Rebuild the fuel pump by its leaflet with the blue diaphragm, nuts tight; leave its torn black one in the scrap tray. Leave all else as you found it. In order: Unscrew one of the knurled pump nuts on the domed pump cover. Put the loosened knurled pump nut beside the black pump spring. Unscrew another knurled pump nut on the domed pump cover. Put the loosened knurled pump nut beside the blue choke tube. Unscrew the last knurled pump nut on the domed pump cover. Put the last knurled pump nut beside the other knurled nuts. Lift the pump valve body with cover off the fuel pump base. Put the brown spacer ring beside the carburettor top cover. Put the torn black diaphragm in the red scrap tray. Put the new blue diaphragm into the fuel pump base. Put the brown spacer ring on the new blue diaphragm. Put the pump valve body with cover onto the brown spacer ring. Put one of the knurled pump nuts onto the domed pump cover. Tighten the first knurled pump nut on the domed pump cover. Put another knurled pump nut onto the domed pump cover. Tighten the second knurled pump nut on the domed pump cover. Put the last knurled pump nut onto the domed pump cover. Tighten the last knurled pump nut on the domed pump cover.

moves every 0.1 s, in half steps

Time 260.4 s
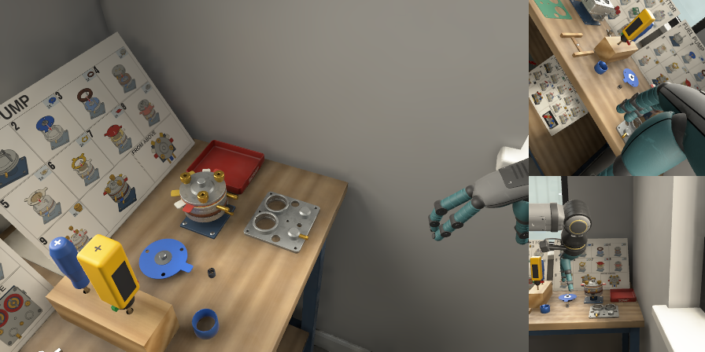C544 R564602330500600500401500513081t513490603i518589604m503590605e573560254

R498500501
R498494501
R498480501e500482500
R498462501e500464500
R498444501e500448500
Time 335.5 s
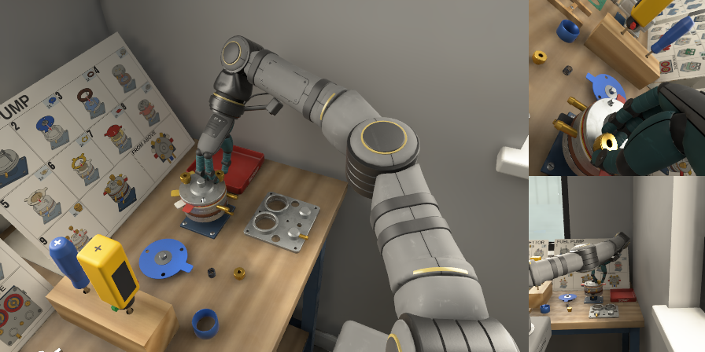C544 R475632393500600500431500427015t514524605i519554606m505550605e539590353

R500500500500632500500t501497500i500504500m499505500
R501498497498644501500m499505500
R501498497499648503500m500502500e596398441
R500500496499650503500t499500500
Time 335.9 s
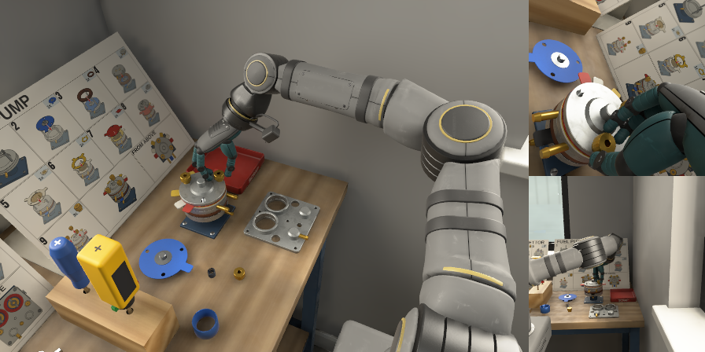C544 R475632393502600500400502495022t515522605i519557606m504555605e560580348

R498502496501648502500t498500500i500499500m501500501
R498504496500646500500e403320394
R502504499500644500500m501501500
R504500503503644501500i501500500
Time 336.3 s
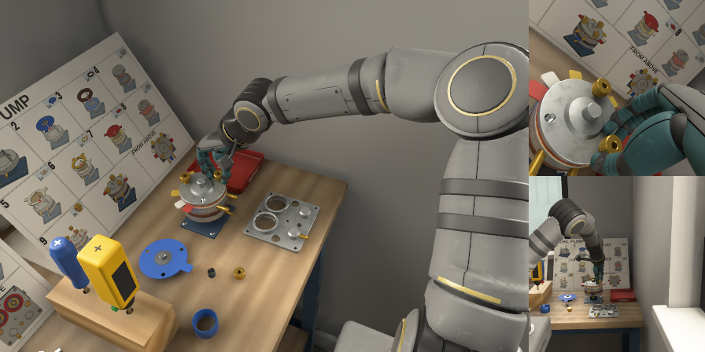C544 R475634392502600498428503569021t513522605i519556606m505556605e551553333

R500490504505644502500i501501500e362438420
R502488508506646499500e390482459
R500488509506650499500e411516498
R499490507505650497500e414538523
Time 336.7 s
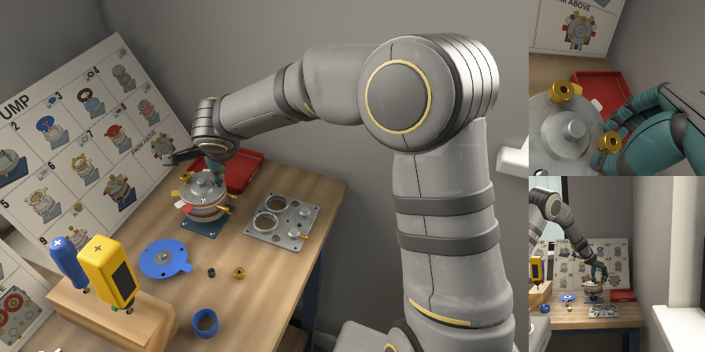C544 R475633392499600498500502600022t513522605i520556605m506557605e531547324

R499494503505652496500e412558538
R498498501502650495500
R499498498502650495500
R498498496500650496500
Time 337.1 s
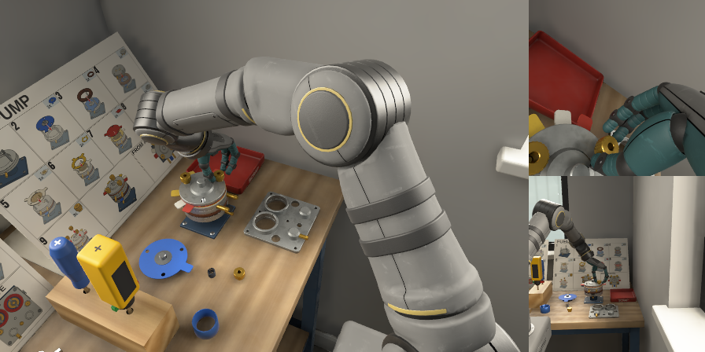C544 R475632393498600499574502567022t513522605i520556606m506556605e517557331

R498498496500648496500
R497500495500616496500
R497500495500570496500
R497500495499530498500
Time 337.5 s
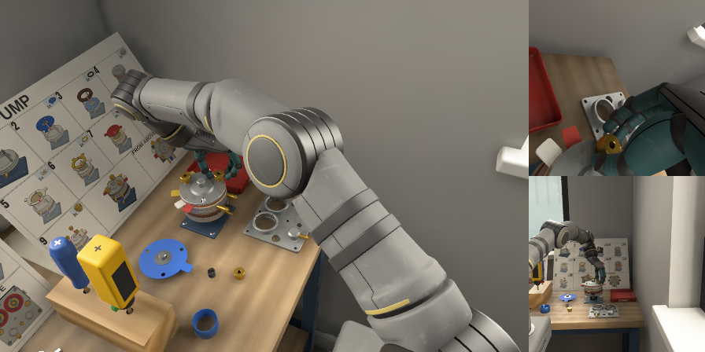C544 R475632393500600500600500505022t513522605i520556606m506556605e506574337

hold
hold
hold
Rt500505500i500495500m500496500
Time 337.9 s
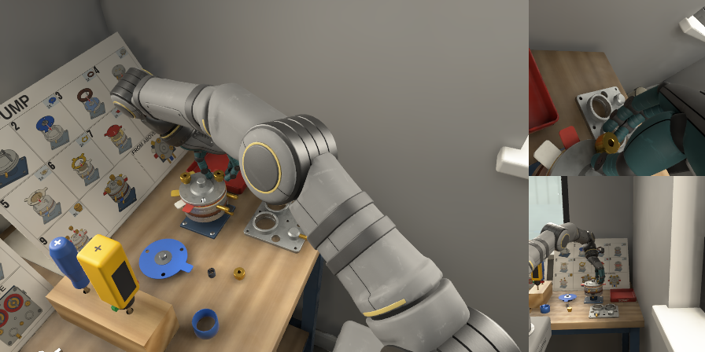C544 R475632392500600500600500500022t513522605i520556606m506556605e505575337

Rt500506500i500494500m500495500
Rt499506500i500494500m500495500
Rt499502500i500497500m500495500
Rt500506498i499496499m500498499
Rt501512496i498494498m499496498
Rt502515495i498493497m499495497
Rt501512496
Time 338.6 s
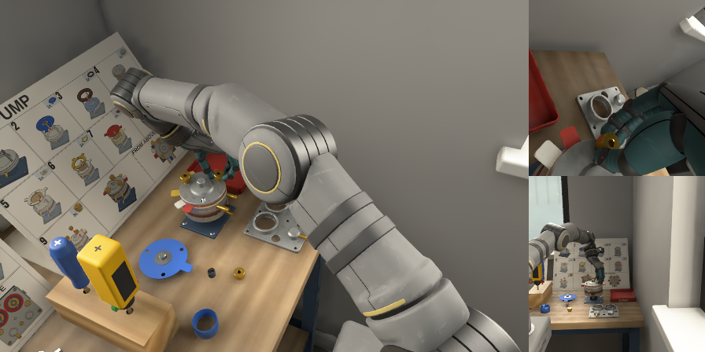C544 R475632393500600500600500501012t513527604i520552606m505552605e505575337

R500498500500488500500
R500498500500450500500m500496498e529448491
R500498500500412500500
R502498499501382502500
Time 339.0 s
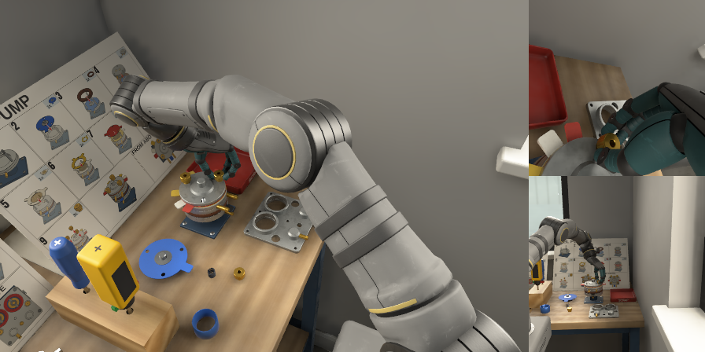C544 R475632393500600500596500529012t513527604i520551605m505552605e508569336

R502498499501370502500t500513496m500495498
R502498499500366500500t501514495i499493498m500494498e579406456
R502498499500366500500t501516495i499493498m500493498
R502498499500366500500
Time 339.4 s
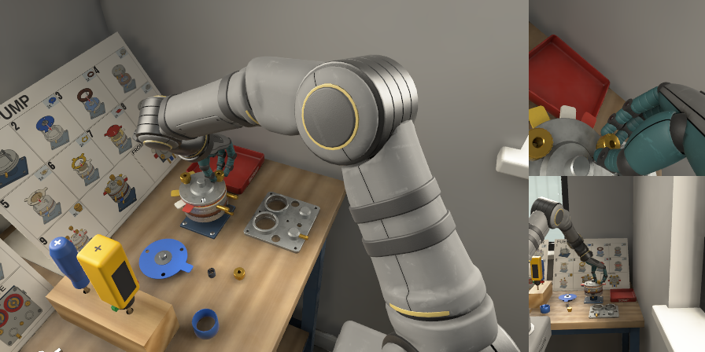C544 R475632393500600500551500586012t514527604i520550605m505551605e520553329

R502498499498366501500m500494497
R500498500498366501500t500516494
R500498500499366503500e581476488
R500500500499366503500
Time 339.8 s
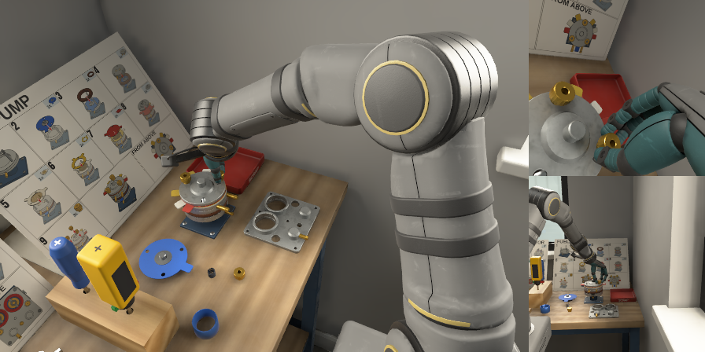C544 R475632392501600499478501598011t514528604i520551605m505552605e532546323

R501500502499366503500
R499498503502366504500e650580588
R500494504501366506500t500513495i499492497m500491497
R499492507501366506500
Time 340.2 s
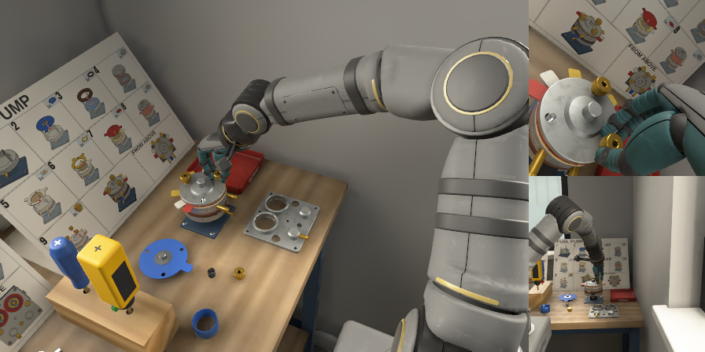C544 R475633392503600500417502556011t513528604i520550605m505553605e552554334

R499492507499366507500
R501494506498366505500
R500496504496366506500t500516495i499495499m500494498
R499498503495366504500
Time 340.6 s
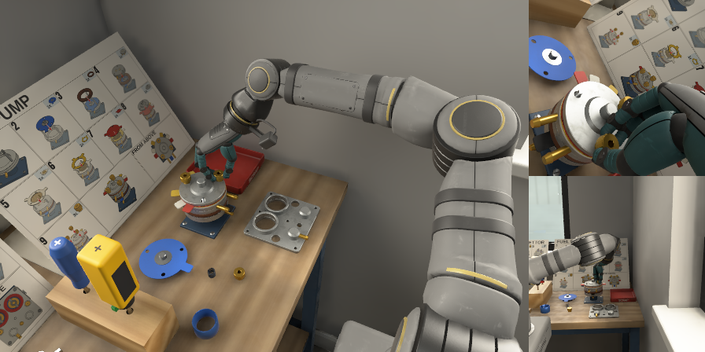C544 R475632393501600501401502486012t514527604i520551605m505551605e561579348

R498498501497364504500
R497500499496364502500t498516495i498492497m500495497
R497500499496376502500
R496500497496414500500
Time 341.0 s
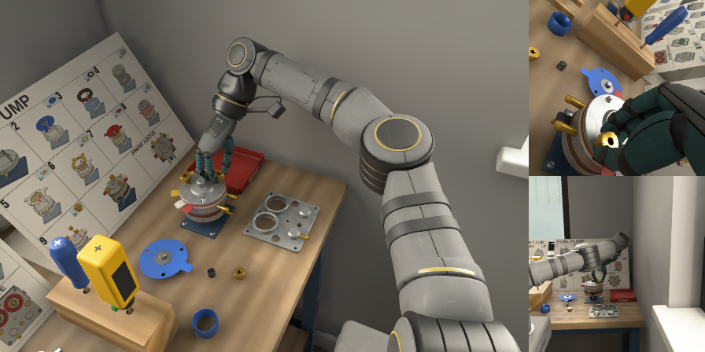C544 R475632393500600501435501424011t515528604i520552606m505551605e541589353

R498500496
Rt497514495i498490496
hold
hold
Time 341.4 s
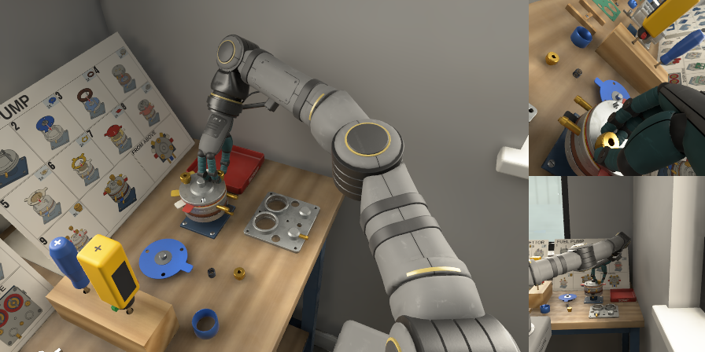C544 R475632393500600501446500416011t514528604i520551605m505551605e532591353

R499498498497504499500t498513496i499492498
R497498499497514499500t499506498i499497499m500498499
R497498499497546499500t501500500i500501500m500501500e569498505
R497498499500582500500t500499500
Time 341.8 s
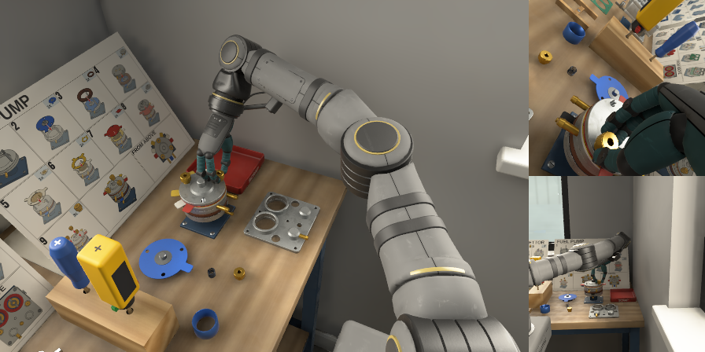C544 R475632393500600501436501423014t514526605i521553606m505552605e535590353

R499498498500616500500t500499500i500502500m500502500
R499498498498636501500t500498500i500502500m500503500
R501498497496646502500t500498500i500502500m500503500e628430457
R500500496497650504500
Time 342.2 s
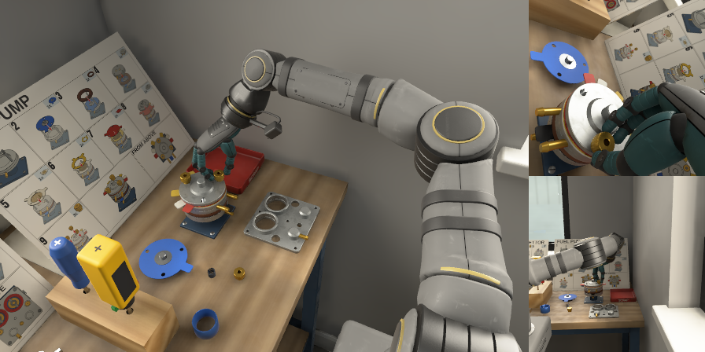C544 R475632393502600502401502486019t514524605i521555606m505555605e557583350

R500500496497650504500
R499504494497650504500
R500506496497648504500t500500499
R501506497499648503500e348346382
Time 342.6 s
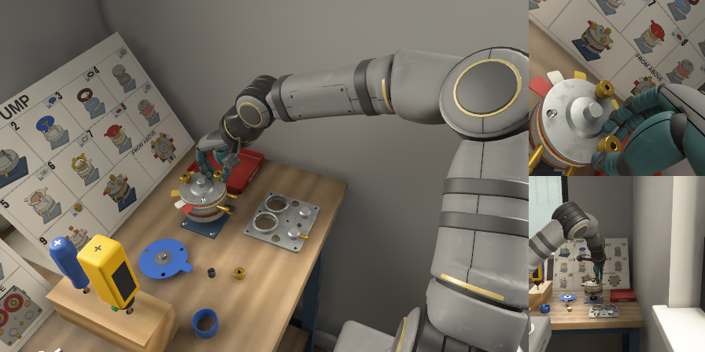C544 R474633392502600499422502563019t514523604i521554605m505555605e556559337

R504498503501646502500
R503494507504646503500i500502500
R502488508505648502500
R500488509506650499500
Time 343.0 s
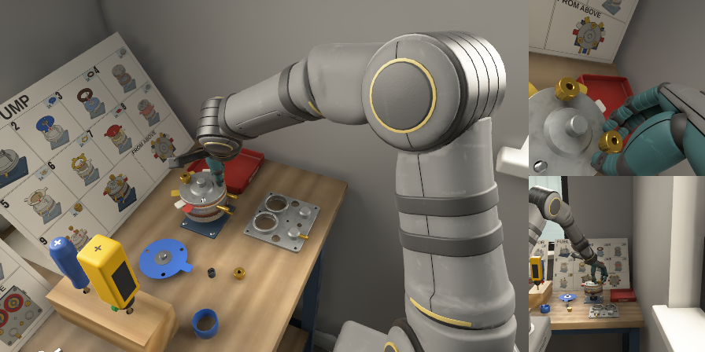C544 R475633392500600498490502600020t514523604i520556605m505556605e533546323

R499492507505652497500e415542527
R499496503503654496500e415562545
R500498500503654496500
R499500498501654497500
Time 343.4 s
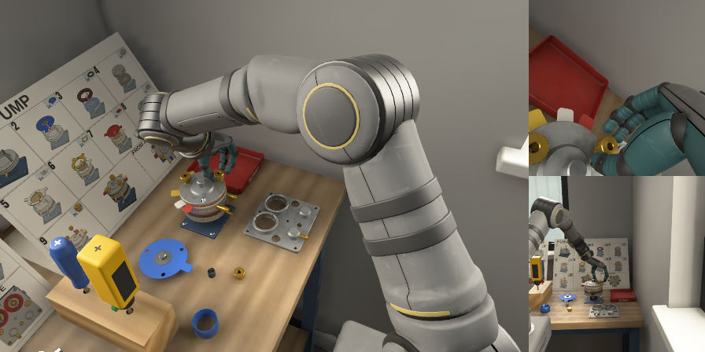C544 R475632393499600500568501574021t513523604i520556605m505556605e520553329

R499500498501652497500
R498502496500648496500t499500500
R500502496498612496500
R499502494498566496500m500501500
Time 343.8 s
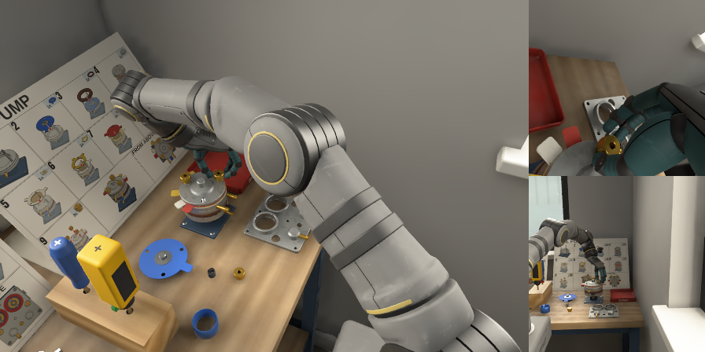C544 R475632393499600500600501508021t513522604i520556605m505556605e507571336

R500500496499528498500
hold
hold
hold
Rt500503500i500496500m500496500
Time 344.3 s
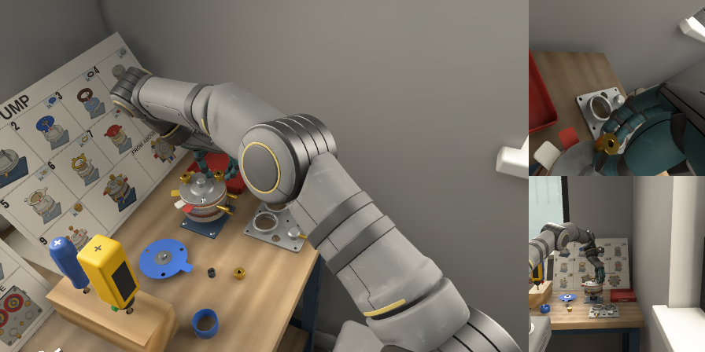C544 R475632393500600500600500501021t513522604i520556605m505557605e505575337

hold
Rt500503500i500496500m500496500
Rt500503500i500495500m500496500
Rm500501500
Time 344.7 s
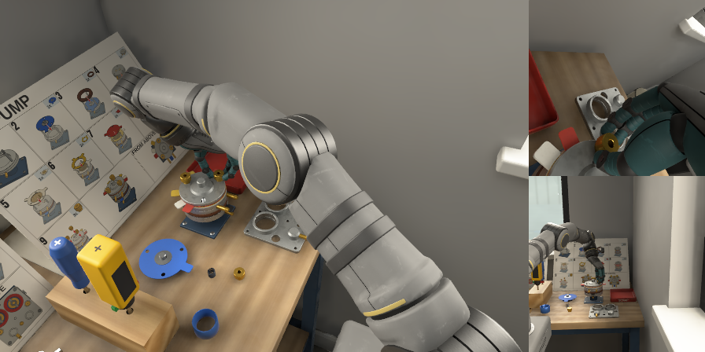C544 R475632393500600500600500501014t513525604i521552606m505552605e505575337

Rt500501500i499499500m500499500
R500500500t501507498i498497498m500497498
Rt501510497i498496498m500494498
R500500500500484500500m500495498
R500500500500446500500t501510497i499494498e530446488
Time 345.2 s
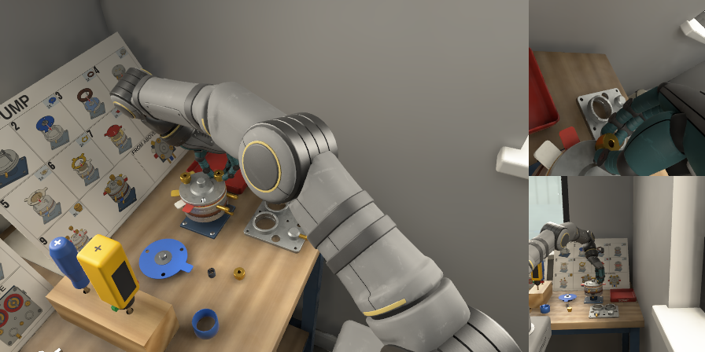C544 R475632393500600500600500505013t513526604i519551605m505552605e505574337

R500498500500408500500m500495498
R500498500501380502500
R500498500501370502500t501512496m500494498
R500498500500366500500t501514496i499493498e579408456
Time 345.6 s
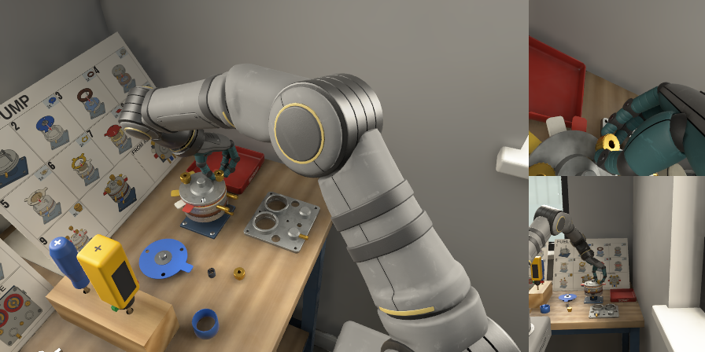C544 R475632393500600500578500563012t513526604i519551605m506551605e514560332

R500498500500366500500m499493497
R500498500498366501500t501515495
R500498500498366501500
R500500500498366501500m500495498
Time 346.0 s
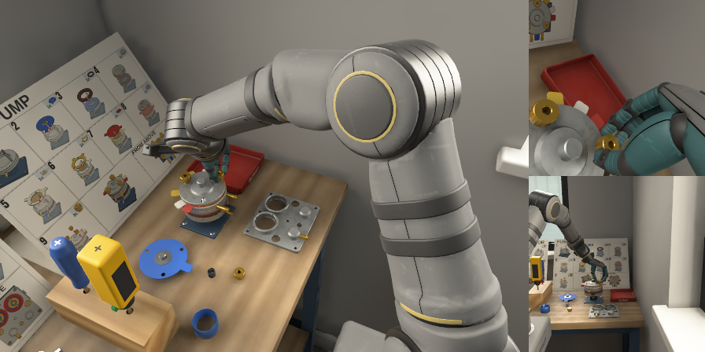C544 R475632393500600499513501599012t513526604i520550605m505551604e526548325

R502500499499366503500e580478491
R502500499499366503500
R500502500499366503500
R498500501502366504500e652584591
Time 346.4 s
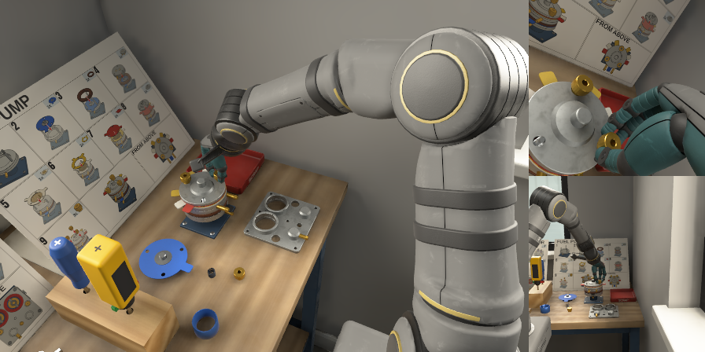C544 R475633392502600499442502581011t513528603i520551605m505552605e540546326

R499496503501366506500t500512496m500492497
R500494504499368507500
R501494506499366507500
R500496504498366505500
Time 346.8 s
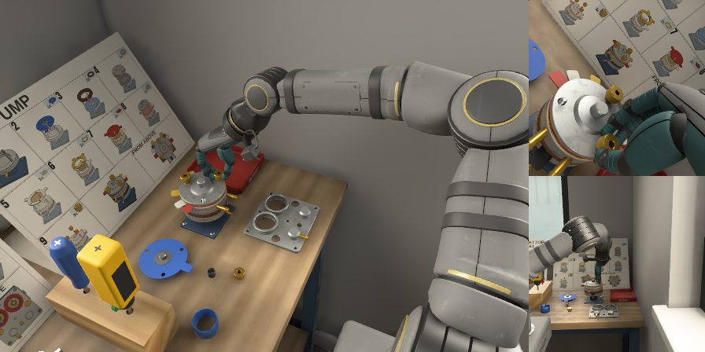C544 R475632392502600501402502521011t513527604i520550605m505551605e561568342

R500498504497366504500
R499498503497366504500
R498500501496364502500
R498500501496364502500t498514495m500495498
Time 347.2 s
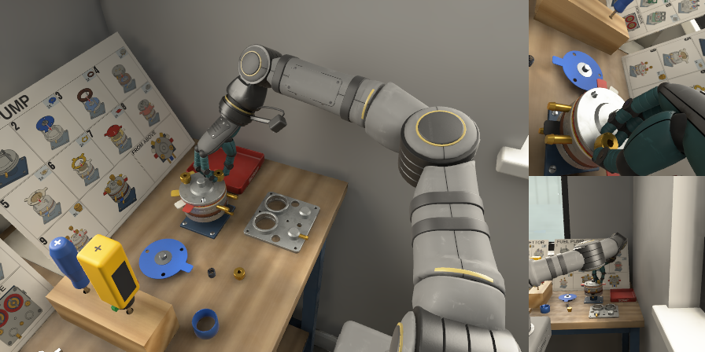C544 R475632393501600502414502448012t515527604i520551605m505551605e553586351

R498500501496380500500
R499500498496420500500
R499500498496458500500
Rt496513496i499491497
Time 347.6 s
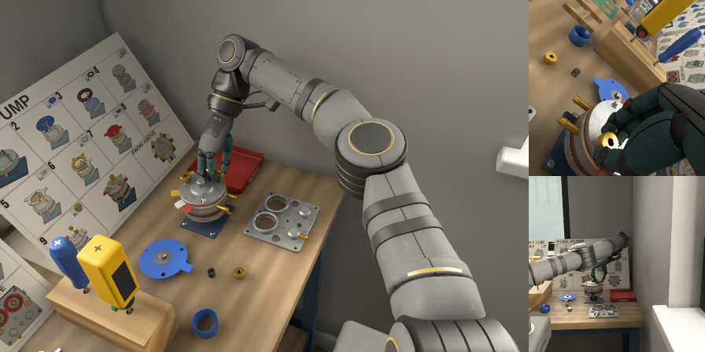C544 R475632393500600501445500417011t515528604i520552605m505551605e533590353

hold
hold
R497500499497504499500t498511496i498493498
R497500499497514499500t499504498i499497499m500497499
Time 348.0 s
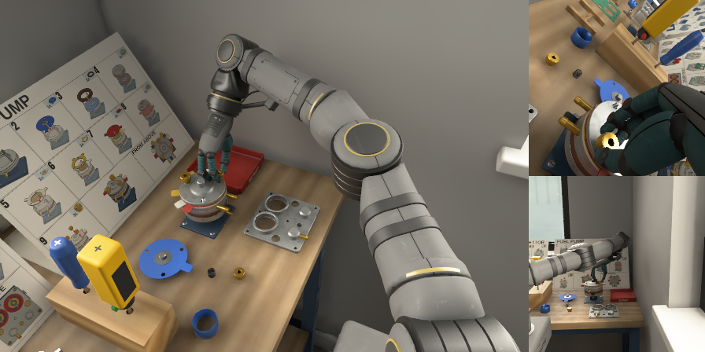C544 R475632393500600501445500416012t513527604i521551605m505552605e531591353

R497500499497546499500t501500500i500501500m500501500e570496507
R497498499500582500500t500499500i500501500
R499498498498616501500t500499500i500502500m500502500
R499498498498636501500t500498500i500502500m500503500e651452472
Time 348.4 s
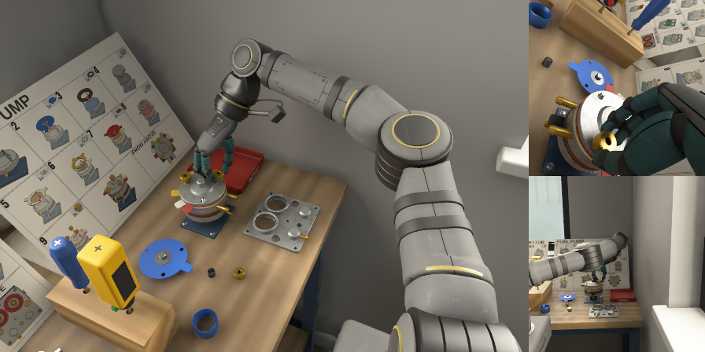C544 R475632393501600502415502448016t514525604i521554606m505553605e546588353

R501498497496646502500i500502500m500503500
R500500496496650502500t500499500
R500502496497652504500
R499506494497650504500
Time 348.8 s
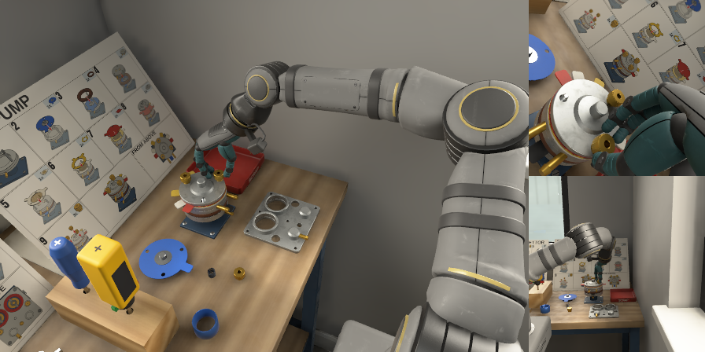C544 R475632393502600501404502527020t513523604i521556606m505555605e562573345

R500508496499648503500e396326388
R501504497499646503500e350352381
R504498503501646502500t500501500
R503494505503646501500i500502500
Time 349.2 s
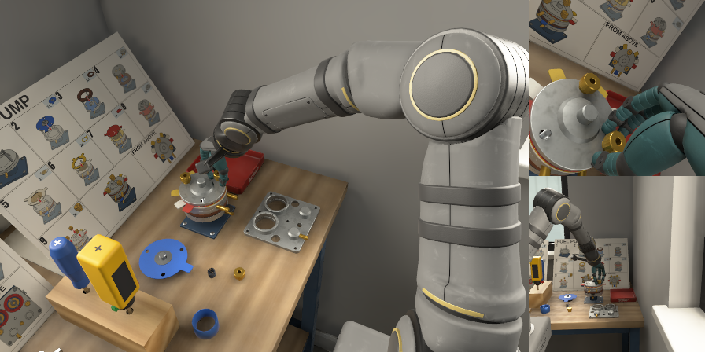C544 R475634391502600498452503588019t513524604i521555605m505556605e543548328

R502486508504648500500i500502500e392486463
R500488509506650499500e411518500
R501492506506652499500e415540527
R499496503505654497500t500499500i499500500e413560541
